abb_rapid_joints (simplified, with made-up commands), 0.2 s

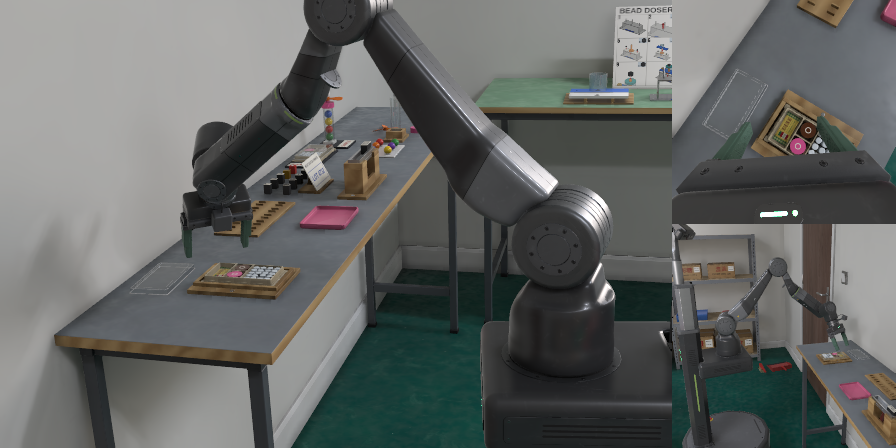R joints 17 51 78 -35 37 -109, 639 -319 72, 20 -42 -88, -89 -46 2, 93. Torso joints 414. Base. Camera 192 1225 622, 14 -94 -31, -99 -13 -5
MoveAbsJ [17.5,50.8,77.6,-34.8,37.0,-109.3], v10, fine, tool0;
g_MoveTo 93.2;
Set_torso [413.7];
Set_base [0.0,0.0,0.0];

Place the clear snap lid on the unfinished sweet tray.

MoveAbsJ [14.6,54.3,69.5,-34.1,46.3,-101.7], v200, fine, tool0;
